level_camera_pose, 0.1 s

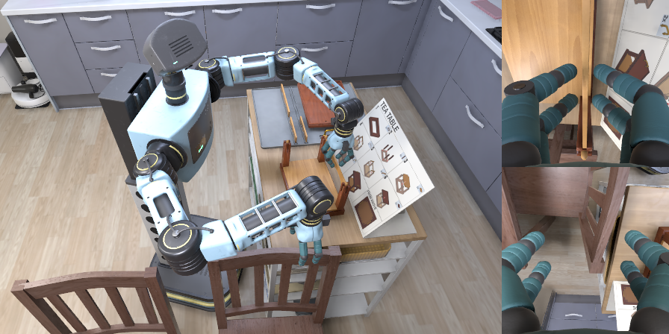R 139 855 472, 0 100 0, -16 0 99, 79, tips 19 -48 131, 19 47 131, -19 48 131, -19 -48 132. L 294 922 841, -1 100 -1, 99 1 16, 16, tips 19 16 131, 19 -16 131, -19 -16 131, -19 16 131. Base. Camera 1076, 0 75 66, 100 0 0
R535714368500600500484500599079t500500500i500500500m500500500r500500500 L573731460499600499599501516016t500500500i500500500m500500500r500500500 B500500500

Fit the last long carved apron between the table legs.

R535714368500600500484500599080 L574727462499600499599501516016
